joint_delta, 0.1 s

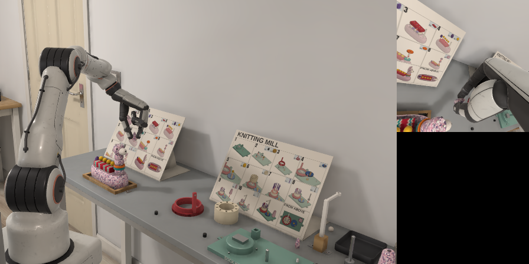R joints -21 33 72 -64 86 55, 728 115 1052, -10 -8 -99, 64 -77 0, 1, tips 21 49 177, 23 81 179, 9 63 94, -14 59 84, -31 58 76. Torso joints 520. Base. Camera -669 -732 1552, 89 36 -29, 39 -92 3

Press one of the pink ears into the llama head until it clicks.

R465535416458630458499t501508498i501493498m500500500r500499500l501500501 B500500500
